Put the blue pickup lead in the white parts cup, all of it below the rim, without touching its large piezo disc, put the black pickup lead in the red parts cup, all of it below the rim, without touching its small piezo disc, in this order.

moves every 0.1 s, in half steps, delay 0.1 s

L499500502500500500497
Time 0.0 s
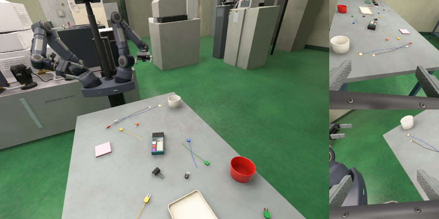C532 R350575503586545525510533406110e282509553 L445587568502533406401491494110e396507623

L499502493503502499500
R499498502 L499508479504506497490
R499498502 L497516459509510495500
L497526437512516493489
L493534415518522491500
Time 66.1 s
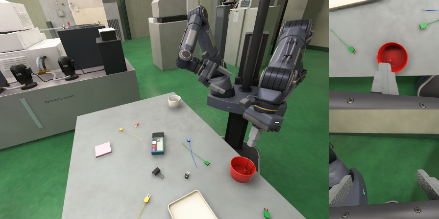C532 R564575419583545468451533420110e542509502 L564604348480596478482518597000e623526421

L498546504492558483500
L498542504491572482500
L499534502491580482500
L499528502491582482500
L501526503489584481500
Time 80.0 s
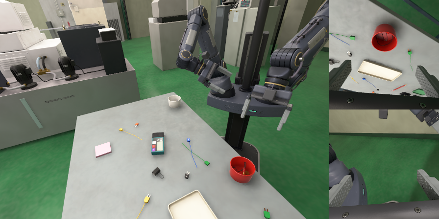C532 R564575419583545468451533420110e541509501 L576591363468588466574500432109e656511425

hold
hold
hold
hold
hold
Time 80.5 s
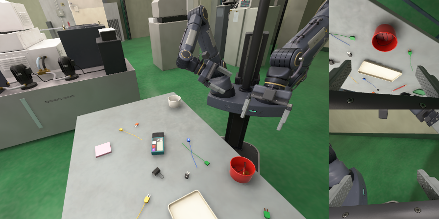C532 R564575419583545468451533420110e542509501 L576591363468588466573500432109e656511425

hold
hold
hold
hold
hold
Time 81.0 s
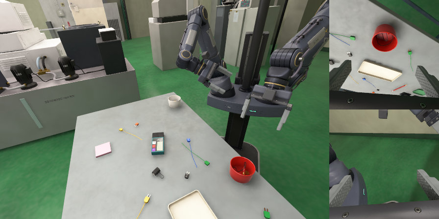C532 R564575419583545468451533420110e542509501 L576591363468588466573500432109e656511425

done
